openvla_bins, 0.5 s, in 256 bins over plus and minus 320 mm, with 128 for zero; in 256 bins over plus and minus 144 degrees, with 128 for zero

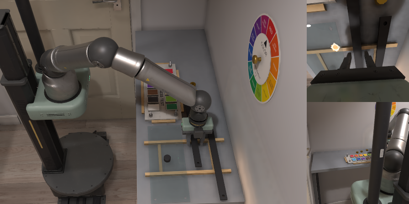R 162 156 1286, 1 71 70, 100 -4 3, 40. Base. Camera 1103, 0 -66 -75

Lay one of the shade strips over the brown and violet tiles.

128 128 128 128 128 128 32 128 128 128
